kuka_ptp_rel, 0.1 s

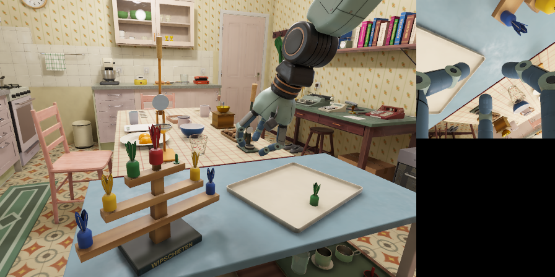R joints -12 6 122 9 15 -24, 468 114 995, 44 16 -88, 78 42 46, 44, tips 0 -29 146, 26 15 146, -26 15 146. Torso joints 252. Base. Camera -51 395 1177, 92 -28 -29, -29 -96 2

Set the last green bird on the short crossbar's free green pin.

PTP_REL {A1 2.33, A2 1.50, A3 -1.02, A4 -1.39, A5 1.32, A6 1.84}
GRIP(43.8)
